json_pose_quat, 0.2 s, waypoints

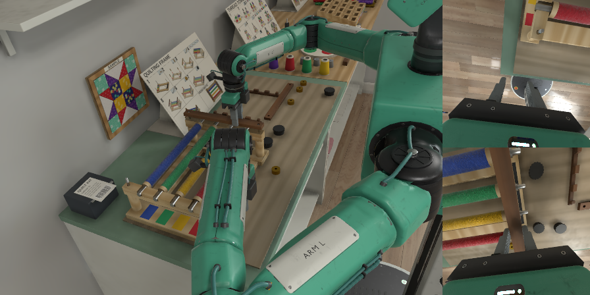R 560 -181 980, 0 0 -100, -7 -100 0, 27. L 402 240 1011, 0 0 -100, -11 -99 0, 46. Base. Camera 159 780 1677, 35 -71 -61, -92 -37 -10
{"right": {"position": [0.560, -0.181, 0.980], "rotation": [0.001, -0.999, 0.035, 0.000], "gripper": 0.027}, "left": {"position": [0.402, 0.240, 1.011], "rotation": [0.001, 0.998, -0.056, -0.001], "gripper": 0.046}, "base": [0.000, 0.000, 0.000]}

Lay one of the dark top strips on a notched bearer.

{"right": {"position": [0.560, -0.183, 0.974], "gripper": 0.000}}
